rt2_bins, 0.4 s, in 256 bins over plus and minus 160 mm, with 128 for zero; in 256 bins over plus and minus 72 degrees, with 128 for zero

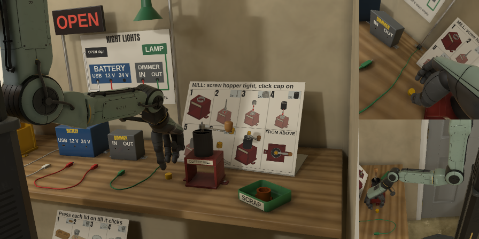R 481 55 59, -1 0 -100, 96 29 -1, 41, tips 19 27 149, 31 86 150, 8 87 150, -13 49 80. Camera -367 -731 494, 74 63 -25, 63 -77 -8

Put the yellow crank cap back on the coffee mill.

0 128 128 125 128 128 128 181 129 130 128 128 126 128 129 128 128 128 128 129
